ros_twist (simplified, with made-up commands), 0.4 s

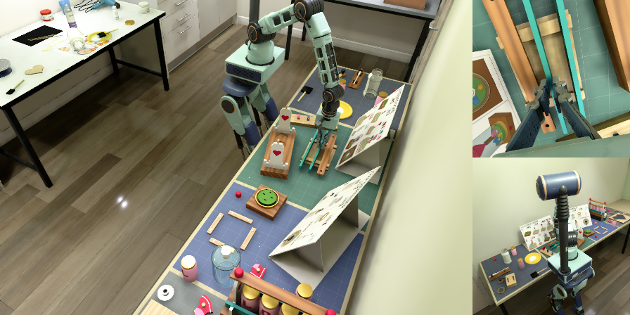R 473 -221 47, 0 0 -100, -100 -5 0, 8. Base. Camera 707 -1482 1141, -34 63 -70, 87 49 1

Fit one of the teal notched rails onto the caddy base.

twist: {linear: {x: -0.056, y: -0.034, z: 0.117}, angular: {x: 0.00, y: 0.00, z: 0.10}}
gripper: {position: 0.000}
cmd_vel: {linear: {x: 0.000, y: 0.000}, angular: {z: 0.000}}
